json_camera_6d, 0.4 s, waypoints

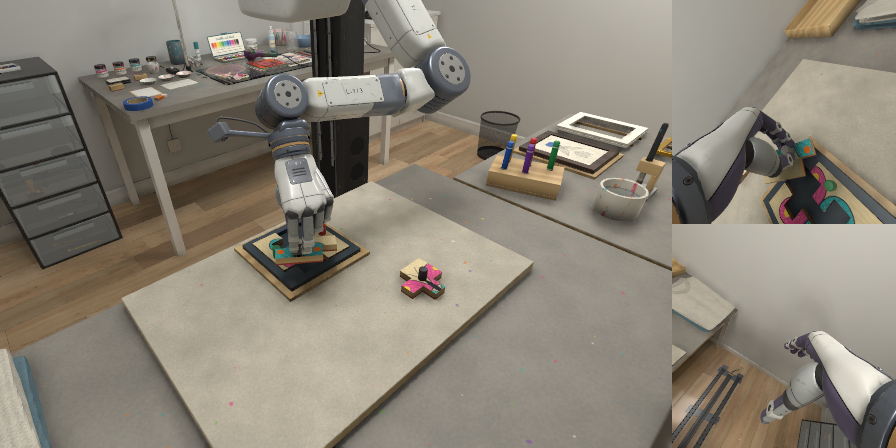R -484 -484 592, 2 82 57, -75 39 -54, 96, tips 15 -12 123, 21 106 124, 4 106 125, -13 107 122, -28 104 102. L -62 31 660, 1 82 57, -34 -53 78, 6, tips 15 -35 124, 24 -54 126, 7 -57 125, -10 -42 56, -22 -42 51. Camera 509, -2 -82 -57
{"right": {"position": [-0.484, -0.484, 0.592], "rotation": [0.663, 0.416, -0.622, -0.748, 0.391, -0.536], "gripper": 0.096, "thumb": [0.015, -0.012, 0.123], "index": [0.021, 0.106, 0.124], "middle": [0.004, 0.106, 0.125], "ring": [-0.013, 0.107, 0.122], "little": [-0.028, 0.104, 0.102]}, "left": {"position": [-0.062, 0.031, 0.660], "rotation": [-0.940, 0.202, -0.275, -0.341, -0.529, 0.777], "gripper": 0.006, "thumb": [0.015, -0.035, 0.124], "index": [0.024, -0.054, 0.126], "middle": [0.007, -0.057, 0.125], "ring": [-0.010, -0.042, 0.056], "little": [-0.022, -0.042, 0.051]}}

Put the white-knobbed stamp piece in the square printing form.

{"right": {"position": [-0.484, -0.483, 0.592], "rotation": [0.663, 0.416, -0.622, -0.748, 0.390, -0.536], "gripper": 0.096, "thumb": [0.015, -0.012, 0.123], "index": [0.021, 0.106, 0.124], "middle": [0.004, 0.106, 0.125], "ring": [-0.013, 0.107, 0.122], "little": [-0.028, 0.104, 0.102]}, "left": {"position": [-0.081, -0.016, 0.728], "rotation": [-0.686, 0.420, -0.594, -0.727, -0.380, 0.572], "gripper": 0.000, "thumb": [0.017, -0.047, 0.121], "index": [0.023, -0.049, 0.123], "middle": [0.006, -0.051, 0.123], "ring": [-0.010, -0.042, 0.056], "little": [-0.021, -0.041, 0.052]}}
